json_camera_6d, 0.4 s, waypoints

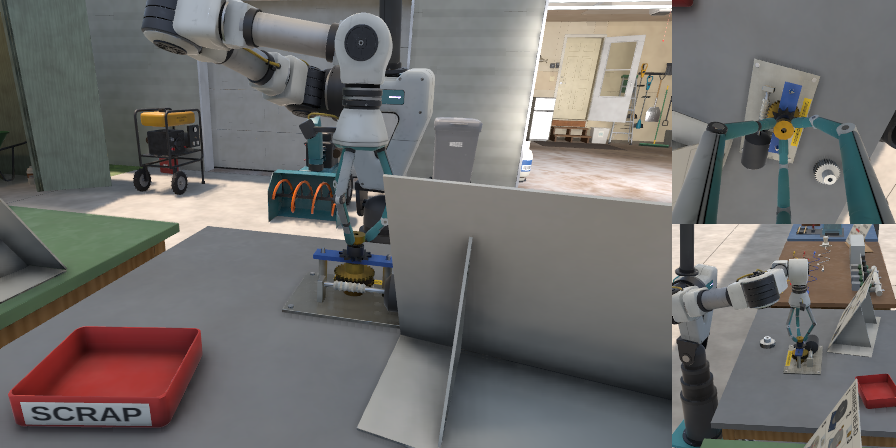R 34 17 687, -3 95 31, 48 -26 84, 27, tips 0 -20 199, 17 10 199, -18 9 199. Base. Camera 340, 3 -95 -31
{"arm": {"position": [0.034, 0.017, 0.687], "rotation": [-0.877, -0.171, 0.449, 0.480, -0.261, 0.838], "gripper": 0.027, "thumb": [0.000, -0.020, 0.199], "index": [0.017, 0.010, 0.199], "middle": [-0.018, 0.009, 0.199]}, "base": [0.000, 0.000, 0.000]}

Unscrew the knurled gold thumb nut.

{"arm": {"position": [0.033, 0.017, 0.687], "rotation": [-0.800, 0.168, -0.577, -0.600, -0.264, 0.755], "gripper": 0.012, "thumb": [0.000, -0.014, 0.197], "index": [0.010, 0.003, 0.196], "middle": [-0.009, 0.006, 0.196]}, "base": [0.000, 0.000, 0.000]}
